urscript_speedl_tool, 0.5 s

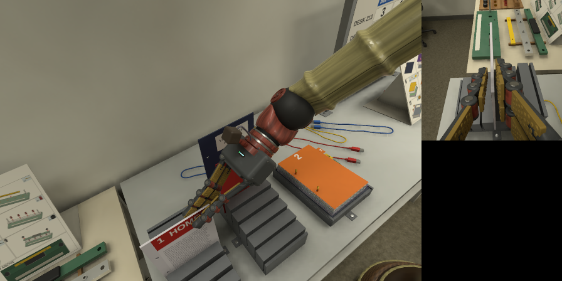R -83 389 226, -73 52 -44, -52 0 86, 12. Base. Camera 630, -10 65 75, 99 15 0

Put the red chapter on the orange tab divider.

speedl(in_tool([0.000, 0.000, 0.000, 0.00, 0.00, 0.00]), a=5)
rq_move(255)
set_base([0.000, 0.000, 0.000])
